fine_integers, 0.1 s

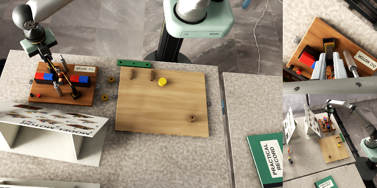R 333 -628 104, 0 1 -100, -56 83 0, 13. Base. Camera 894 -334 923, -43 8 -90, 5 100 6
33294,-62849,10379,-9157,29993,105,1319,0,0,0

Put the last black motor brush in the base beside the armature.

33323,-62945,10179,-9157,29991,104,19,2,-1,1
